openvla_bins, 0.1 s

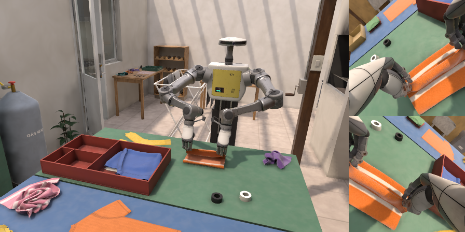R 99 197 1539, 8 79 61, -27 61 -74, 0, tips 18 48 132, 24 64 135, 6 61 134, -11 58 131. L 281 219 1490, 8 78 62, 28 -61 74, 0, tips 18 -47 132, 26 -61 135, 6 -61 135, -11 -56 132. Base. Camera 1595, 2 -94 -34

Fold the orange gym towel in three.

128 133 127 131 128 127 0 128 128 128 128 128 128 128 128 128 128 128 128 127 133 128 131 127 127 0 128 128 128 128 128 128 128 128 128 128 128 128 128 128 128
